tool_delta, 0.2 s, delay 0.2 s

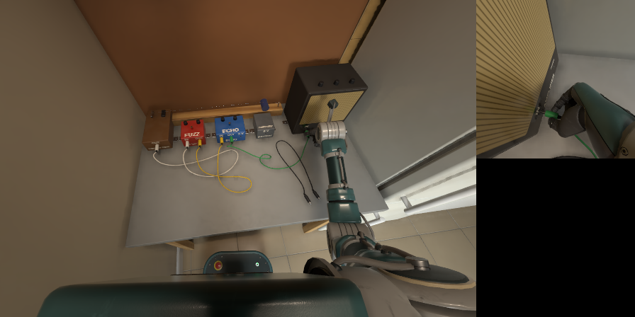R 311 629 502, -41 72 56, 90 43 11, 3, tips 13 34 124, 16 59 125, 7 44 63, -10 42 57, -22 42 51. Base. Head -1 59. Camera 669, 0 86 51, 100 0 0

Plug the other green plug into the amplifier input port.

R501499503500500500505t500496500i500504500m500500500r500500500l500500500 B500500500
